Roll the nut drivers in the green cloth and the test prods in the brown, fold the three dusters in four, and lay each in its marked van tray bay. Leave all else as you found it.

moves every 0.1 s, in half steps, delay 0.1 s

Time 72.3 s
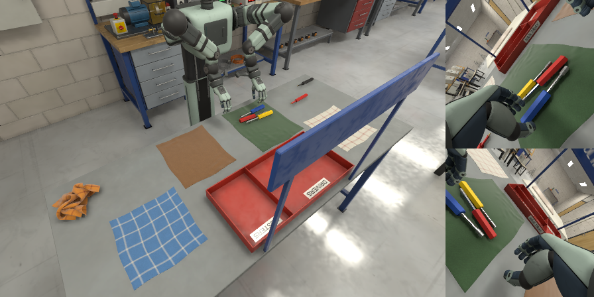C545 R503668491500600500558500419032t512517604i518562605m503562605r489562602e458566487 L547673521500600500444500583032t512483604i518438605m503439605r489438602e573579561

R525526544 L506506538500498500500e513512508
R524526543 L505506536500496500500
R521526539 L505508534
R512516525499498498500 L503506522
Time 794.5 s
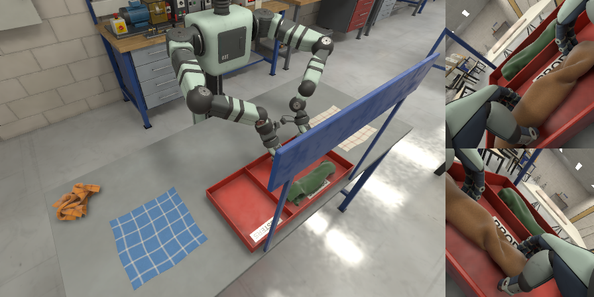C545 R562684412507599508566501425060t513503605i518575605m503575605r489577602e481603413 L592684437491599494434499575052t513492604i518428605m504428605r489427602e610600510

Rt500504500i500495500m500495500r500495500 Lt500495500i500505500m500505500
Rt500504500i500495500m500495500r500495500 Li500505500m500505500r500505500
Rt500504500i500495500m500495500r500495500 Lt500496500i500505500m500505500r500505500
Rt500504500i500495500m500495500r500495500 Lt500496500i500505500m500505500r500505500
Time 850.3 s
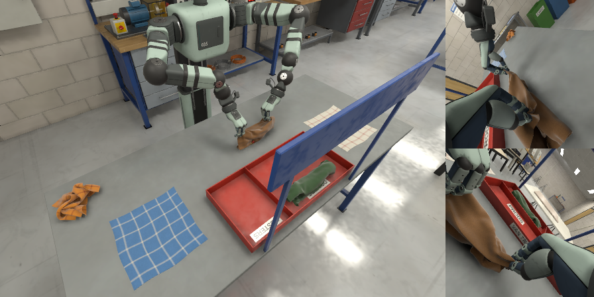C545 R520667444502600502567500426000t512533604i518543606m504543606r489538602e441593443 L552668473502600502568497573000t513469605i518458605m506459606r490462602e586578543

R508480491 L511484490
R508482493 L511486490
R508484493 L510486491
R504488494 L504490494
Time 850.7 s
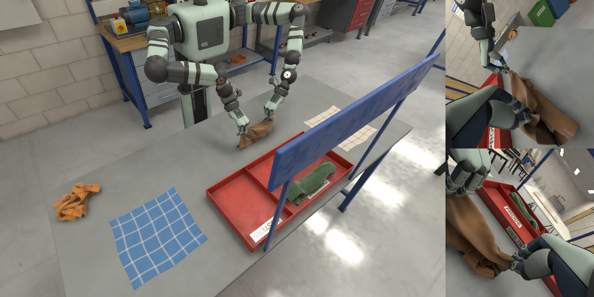C545 R522662441502600502567500426000t512533604i518543606m504543606r489538602e443590443 L555665470502600502568497573000t513469605i518458605m506459606r490462602e586576542

hold
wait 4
R497500503
hold
R498500501
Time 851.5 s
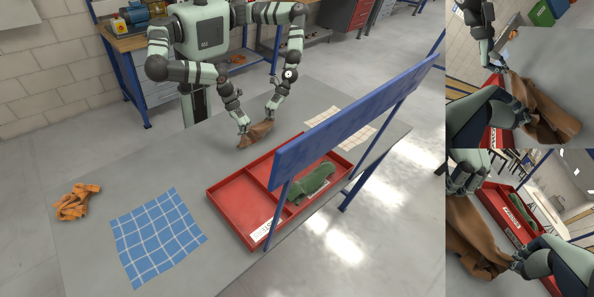C545 R522662441502600502567500426000t512533604i518543606m504543606r489538602e443590443 L556664470502600502568497573000t513469605i518458605m506459606r490462602e585576542

hold
hold
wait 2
R494492500 L494494500
R489486497 L491488497
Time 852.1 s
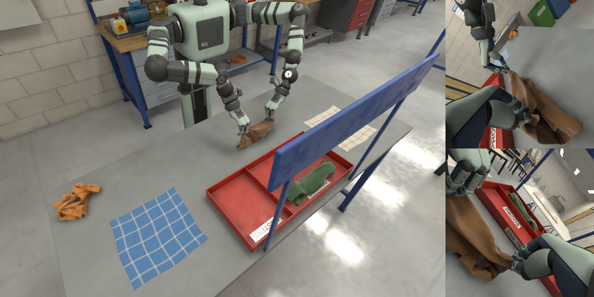C545 R522662441502600502567500426000t512533604i518543606m504543606r489538602e443590443 L556664470502600502568497573000t513469605i518458605m506459606r490462602e585576542

R486482496 L488484495
R489482497 L488484495498500501500
R489482497 L488484495
R488484495 L490486495e499502498
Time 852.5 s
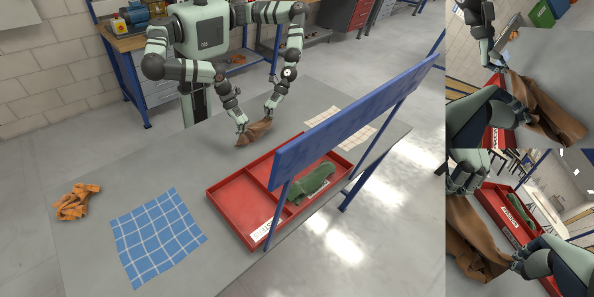C545 R520659440502600502567500426000t512533604i518543606m504543606r489538602e440587442 L554661468502600501568498573000t513469605i518458605m506459606r490462602e585574541

R488484495 L488486495
R489482497 L491486497
R489482497 L488484495
R488484495 L488484495
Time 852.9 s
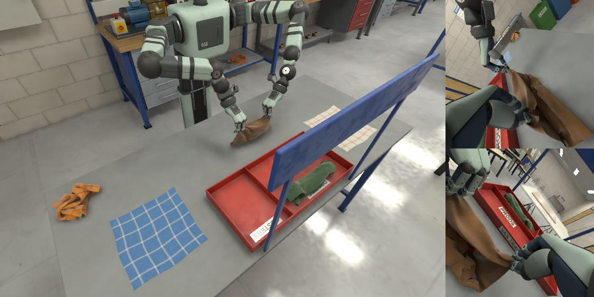C545 R518656439502600502567500426000t512533604i518543606m504543606r489538602e438586442 L552659467501600501568498573000t513469605i518458605m506459606r490462602e584573541

R488484495 L490484495
R489482497 L491484497
R489482497 L489486497
R489484497 L488486495
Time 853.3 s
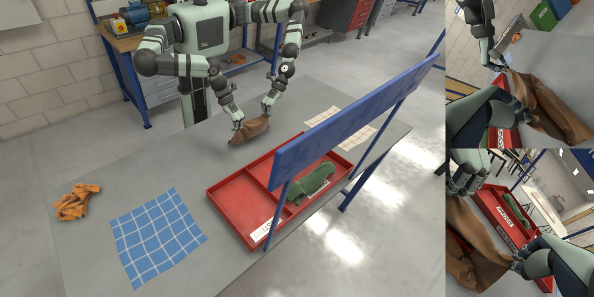C545 R515652437502600502567500426000t512533604i518543606m504543606r489538602e435583442 L550656466501600501568498573000t513469605i518458605m506459606r490462602e584572540

R487484498502500499500 L490484495499498503500
R486484496 L490484495
R488484495e487502500 L489486497500500500500
R491484497 L489486497
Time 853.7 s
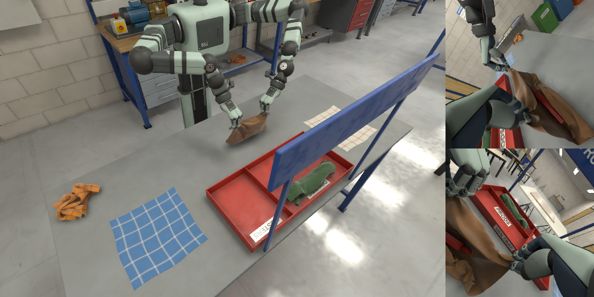C545 R513649436503600503567501426000t512533604i518543606m504543606r489538602e432582442 L548653464500600501567499574000t513469605i518458605m506459606r490462602e583570539

R493490498
L498496501
hold
hold
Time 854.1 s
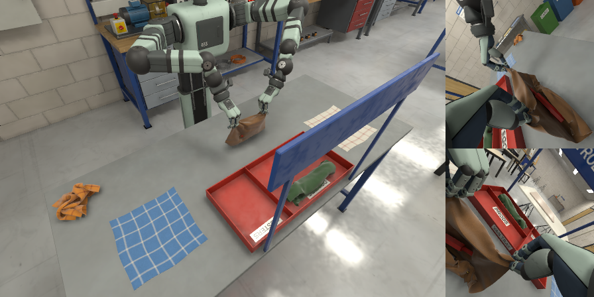C545 R511647435503600503567501426000t512533604i518543606m504543606r489538602e430582442 L546651463501600501568499574000t513469605i518458605m506459606r490462602e582569539

hold
hold
L499500504
hold
hold
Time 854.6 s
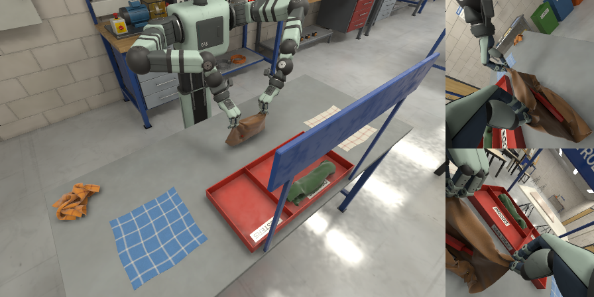C545 R512647435502600503567501426000t512533604i518543606m504543606r489538602e430582442 L546651464501600501568499574000t513469605i518458605m506459606r490462602e582569539

hold
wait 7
R492492502 L494492502498500501500
R488486502497500499500 L489486499
R487484500 L485484501497500503500
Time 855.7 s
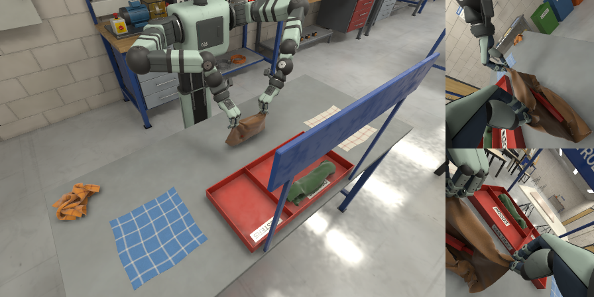C545 R511647435502600503567501426000t512533604i518543606m504543606r489538602e429581442 L546651464500600501568499574000t513469605i518458605m506459606r490462602e582569539

R487484500497502499500 L485484501
R487484500 L487486500
R487484500497500499500 L487486500497500503500
R485486501 L487486500
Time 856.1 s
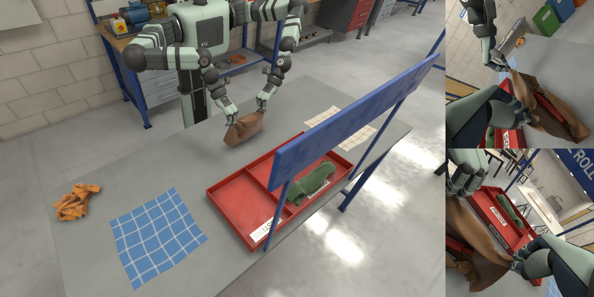C545 R509644435503600501567499425000t512533604i518543606m504543606r489538602e427580442 L543648463499600499568501574000t513469605i518458605m506459606r490462602e582568539

R486486502499500498500 L487484500
R488486502499500498500 L487484500498500501500
R487484500497500499500 L487484500497500503500
R487484500 L487486500497500503500
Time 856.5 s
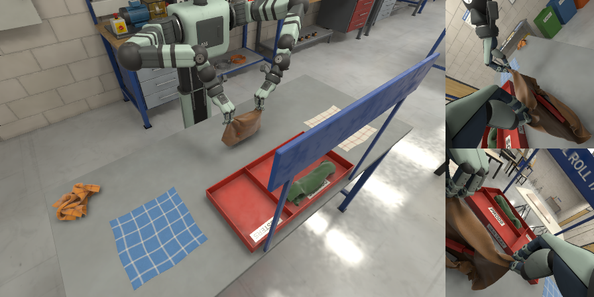C545 R505641434505600500567497426000t512533604i518543606m504543606r489538602e422578443 L540644462497600497568504574000t513469605i518458605m506459606r490462602e582566540

R488486502497500499500 L488486502
R487486500 L488486502496500501500
R487486500499500498500 L487486500
R492490502
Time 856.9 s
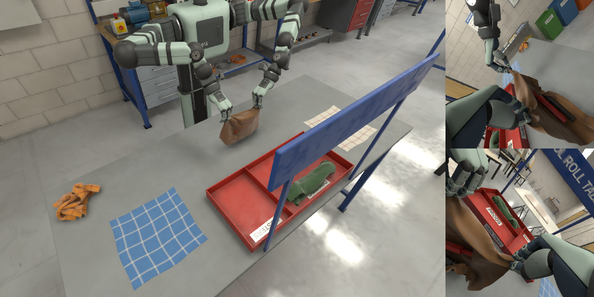C545 R503638434506600499567495426000t512533604i518543606m504543606r489538602e419577444 L537642462496600495568507573000t513469605i518458605m506459606r490462602e582565540

L497496503
hold
hold
hold
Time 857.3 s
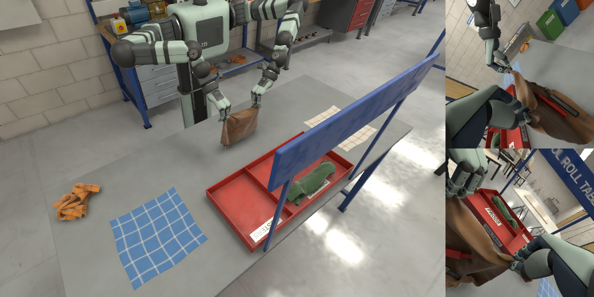C545 R502637434506600499567495426000t512533604i518543606m504543606r489538602e419577444 L537641462496600495568507573000t513469605i518458605m506459606r490462602e582565540

hold
hold
hold
hold
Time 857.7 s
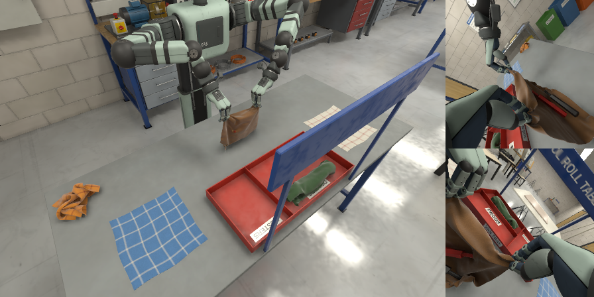C545 R502637434506600499567495426000t512533604i518543606m504543606r489538602e419577444 L537641462496600495568507573000t513469605i518458605m506459606r490462602e582565540

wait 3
R499498503
L499498503
R492492502497500499500 L494492502497500503500
R486484502495500497500 L488484502496500506500
R484482503494500496500 L486480502496500506500
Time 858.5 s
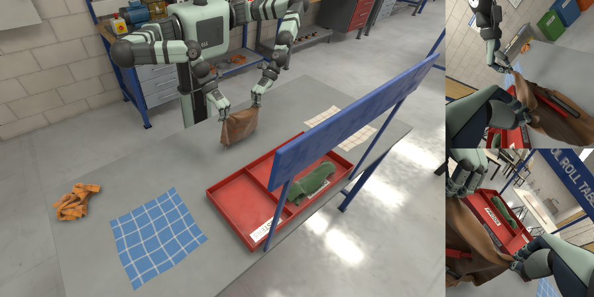C545 R501636434507600498567494426000t512533604i518543606m504543606r489538602e418577444 L536640462494600494567509573000t513469605i518458605m506459606r490462602e582565540

R482482504 L484480503495500504500
R482482504497498497500 L484482503495498504500e503506503
R484482503497500497500 L485482501495498504500
R485482505497500497500 L487482500496500506500
